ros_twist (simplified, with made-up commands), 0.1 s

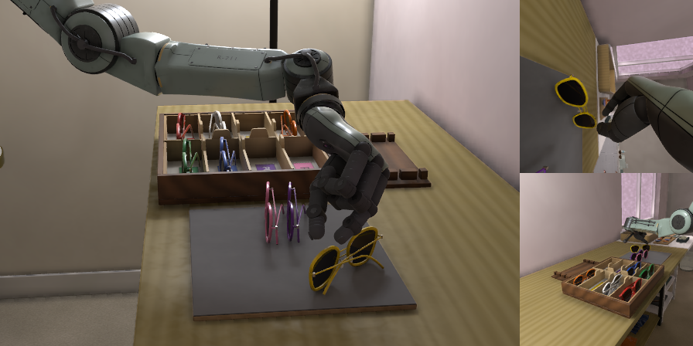R 646 -507 90, -47 -58 -67, 63 -75 20, 7, tips 20 38 148, 21 75 150, 8 53 89, -13 48 80. Base. Camera 426 -1301 467, 15 93 -35, 99 -16 0

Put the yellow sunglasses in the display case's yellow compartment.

twist: {linear: {x: -0.001, y: -0.007, z: -0.039}, angular: {x: 0.00, y: 0.01, z: -0.18}}
gripper: {position: 0.004}
thumb: {thumb_x: 0.001, thumb_y: 0.023, thumb_z: 0.000}
index: {index_x: -0.001, index_y: -0.047, index_z: -0.002}
middle: {middle_x: 0.000, middle_y: 0.000, middle_z: 0.000}
ring: {ring_x: 0.000, ring_y: 0.000, ring_z: 0.000}
cmd_vel: {linear: {x: 0.000, y: 0.000}, angular: {z: 0.00}}
